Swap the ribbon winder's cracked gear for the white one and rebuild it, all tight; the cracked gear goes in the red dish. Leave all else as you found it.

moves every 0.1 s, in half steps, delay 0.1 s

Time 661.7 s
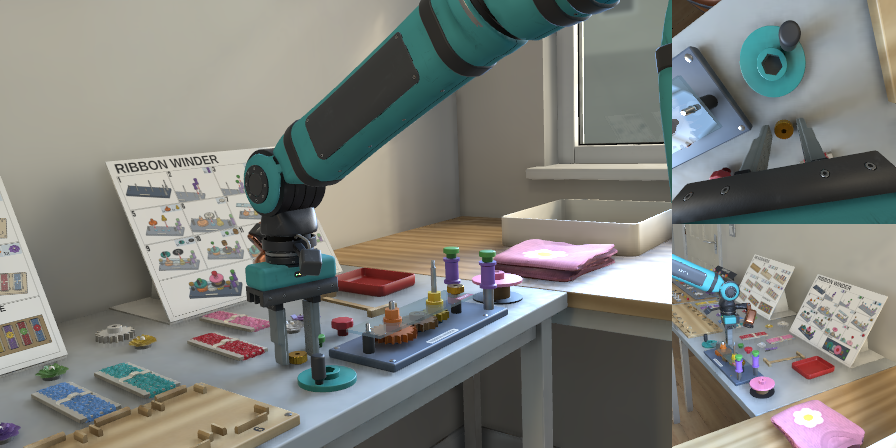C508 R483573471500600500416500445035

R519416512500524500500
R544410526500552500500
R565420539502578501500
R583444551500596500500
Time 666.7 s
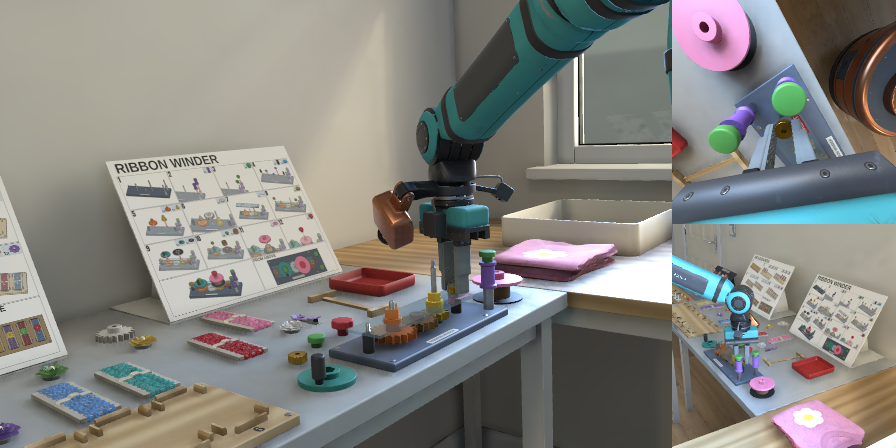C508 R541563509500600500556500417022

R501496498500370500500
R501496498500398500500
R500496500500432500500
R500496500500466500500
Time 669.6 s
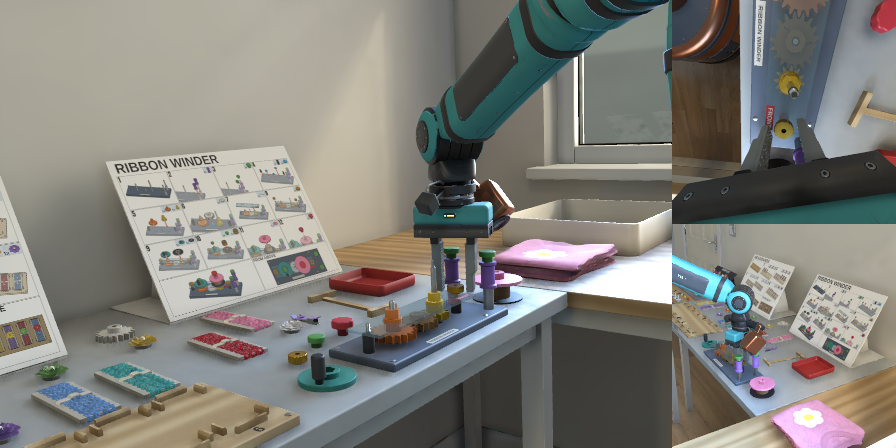C508 R541563509500600500416500554035

R499498497500632500500
R499496497500632500500
R499496497500630500500
R501498498500632500500
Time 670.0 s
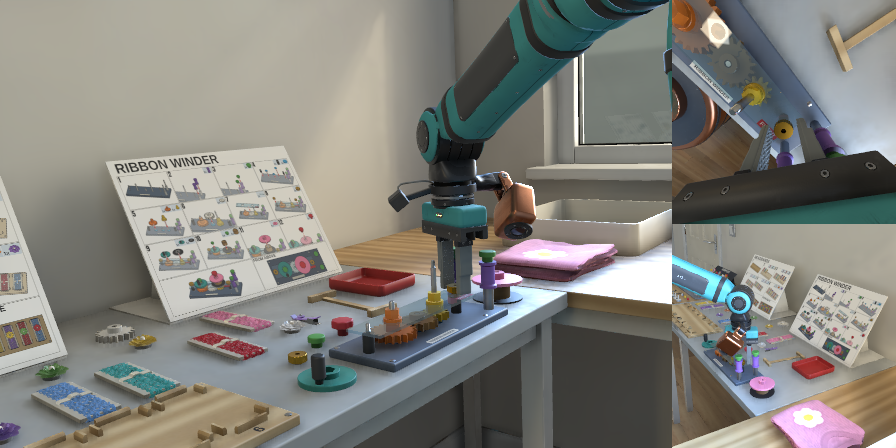C508 R541563509500600500482500598035

R501498498500632500500
R501498498500632500500
R501496498500616500500
R501496498500588500500
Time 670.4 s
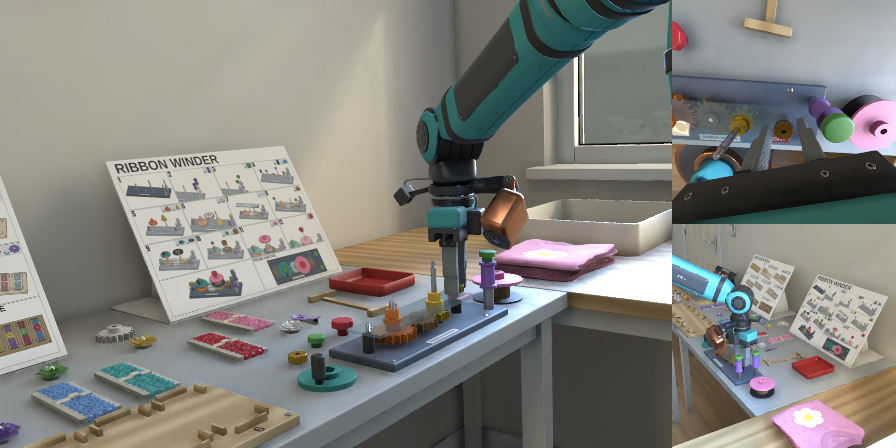C508 R541563509500600500551500586035

R501498498500554500500
R499498497500526500500
R499498497500510500465
hold
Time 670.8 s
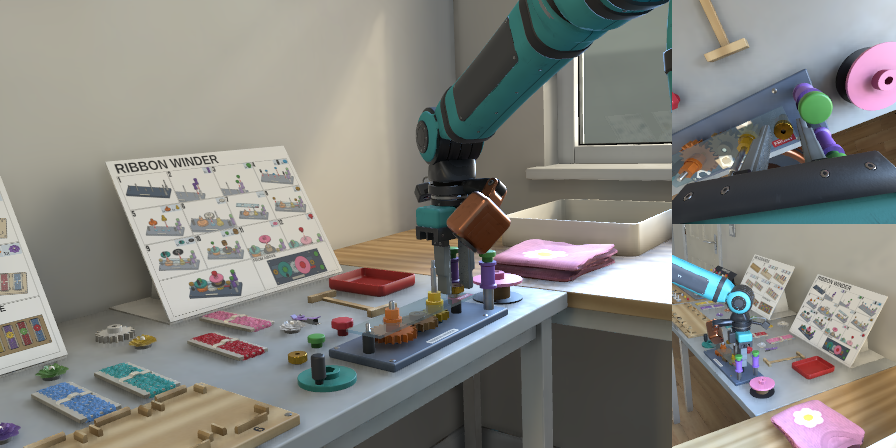C508 R541563509500600500582500557035

hold
hold
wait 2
R501496496500454500500
R501496496500408500500
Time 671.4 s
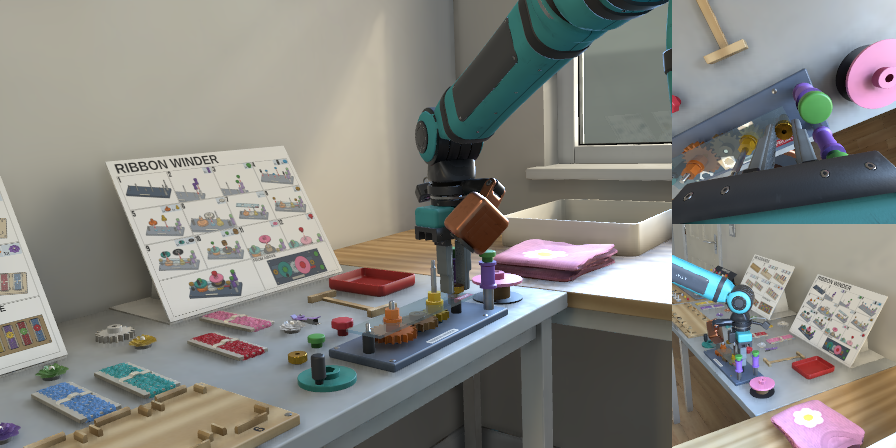C508 R541563509500600500582500558022

R501496496500376500500
R501496498500370500500
R501496498500368500500
R501496498500368500500
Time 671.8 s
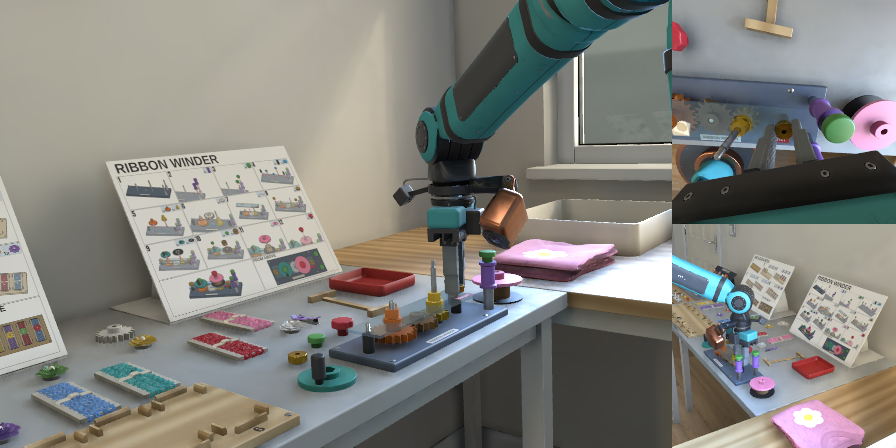C508 R541563509500600500523500597022

R501496498500368500500
R503496499500368500500
R503496499500368500500
R503496499500368500500
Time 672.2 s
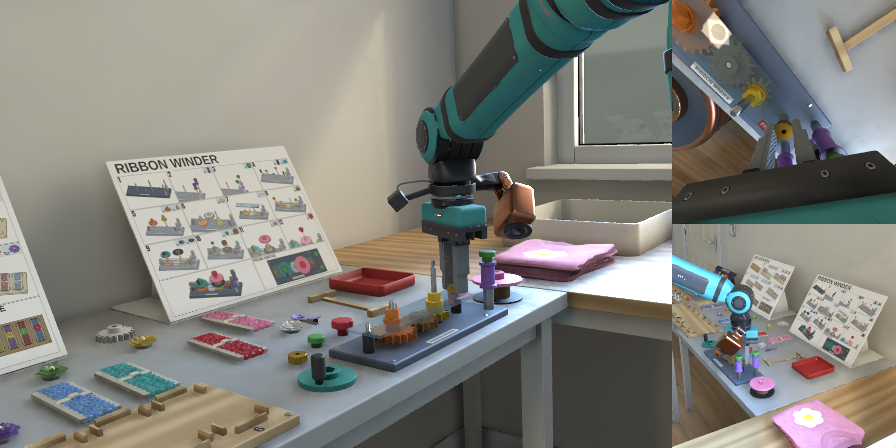C508 R541563509500600500445500583022

R503496499500368500500
R500496500502366501500
R500496500502366501500
R500496500502368501500
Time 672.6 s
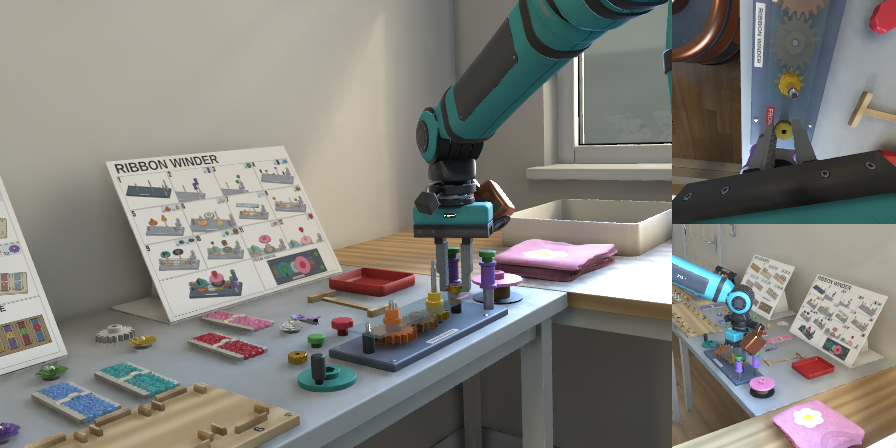C508 R541563509500600499404500527022

R500496500502368501500
R500496500502368501500
R500496500502368501500
R500496500502368501500
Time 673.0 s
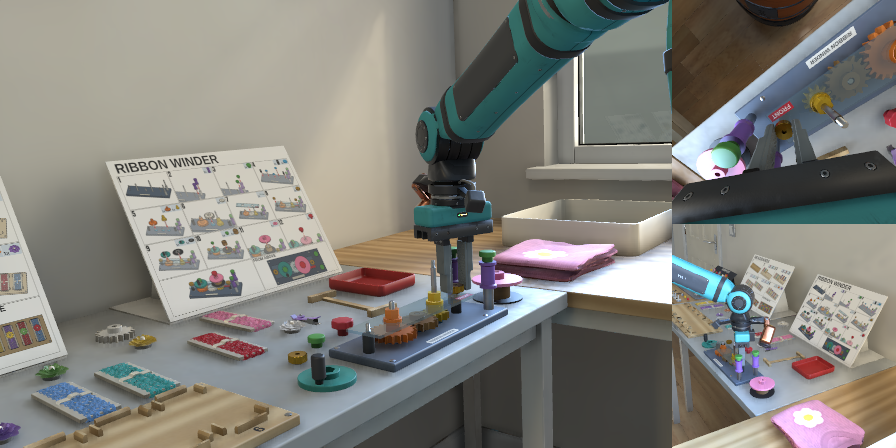C508 R541563509500600500420500440022

R500496500500368500500
R500496500499366502500
R500496500499366502500
R498496499499368502500
